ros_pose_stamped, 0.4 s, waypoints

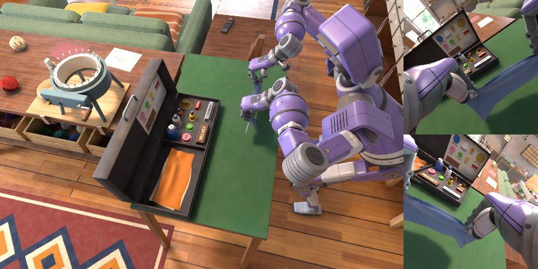R 449 -92 158, 1 4 -100, 100 -7 1, 0, tips 16 34 124, 21 46 124, 3 43 124, -12 47 121. L 459 84 155, 1 -4 -100, -100 7 -1, 0, tips 17 -36 124, 21 -49 125, 5 -45 124, -13 -47 122. Base. Camera 481 798 1096, 13 -53 -84, -98 -18 -4
right_pose: {position: {x: 0.4495, y: -0.0924, z: 0.1584}, orientation: {x: -0.733, y: -0.680, z: -0.018, w: 0.011}}
right_gripper: {position: 0.0000}
right_thumb: {thumb_x: 0.0155, thumb_y: 0.0339, thumb_z: 0.1237}
right_index: {index_x: 0.0208, index_y: 0.0463, index_z: 0.1243}
right_middle: {middle_x: 0.0035, middle_y: 0.0430, middle_z: 0.1237}
right_ring: {ring_x: -0.0122, ring_y: 0.0471, ring_z: 0.1212}
left_pose: {position: {x: 0.4592, y: 0.0839, z: 0.1554}, orientation: {x: 0.681, y: -0.732, z: 0.019, w: 0.013}}
left_gripper: {position: 0.0000}
left_thumb: {thumb_x: 0.0166, thumb_y: -0.0357, thumb_z: 0.1238}
left_index: {index_x: 0.0210, index_y: -0.0490, index_z: 0.1252}
left_middle: {middle_x: 0.0047, middle_y: -0.0449, middle_z: 0.1244}
left_ring: {ring_x: -0.0129, ring_y: -0.0467, ring_z: 0.1220}
base: {forward: 0.0000, left: 0.0000, turn_left: 0.000}

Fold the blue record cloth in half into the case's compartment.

right_pose: {position: {x: 0.4494, y: -0.0917, z: 0.1585}, orientation: {x: -0.733, y: -0.680, z: -0.017, w: 0.009}}
right_thumb: {thumb_x: 0.0196, thumb_y: 0.0669, thumb_z: 0.1084}
right_index: {index_x: 0.0184, index_y: 0.0269, index_z: 0.1133}
right_middle: {middle_x: 0.0050, middle_y: 0.0367, middle_z: 0.1195}
right_ring: {ring_x: -0.0121, ring_y: 0.0473, ring_z: 0.1216}
left_pose: {position: {x: 0.4587, y: 0.0845, z: 0.1546}, orientation: {x: 0.681, y: -0.732, z: 0.019, w: 0.013}}
left_thumb: {thumb_x: 0.0200, thumb_y: -0.0699, thumb_z: 0.1072}
left_index: {index_x: 0.0190, index_y: -0.0277, index_z: 0.1148}
left_middle: {middle_x: 0.0055, middle_y: -0.0369, middle_z: 0.1191}
left_ring: {ring_x: -0.0129, ring_y: -0.0467, ring_z: 0.1221}
base: {forward: 0.0102, left: 0.0303, turn_left: 0.001}
